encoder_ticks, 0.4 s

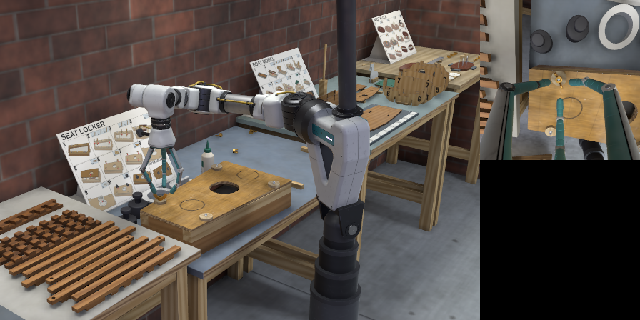R joints 85 63 -66 106 -91 106 34, 483 -278 150, 0 0 -100, -99 -15 0, 46, tips 0 -30 199, 25 14 199, -26 15 199. Torso joints 282. Base. Camera 995 1454 971, -38 -85 -37, -92 40 1
3017,2760,1301,3257,1016,3253,2435,46,0,-30,199,25,14,199,-26,15,199,282,0,0,2048

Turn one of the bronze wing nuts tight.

2995,2824,1321,3270,1023,3247,1659,46,0,-30,199,24,13,199,-25,15,199,282,0,0,2048
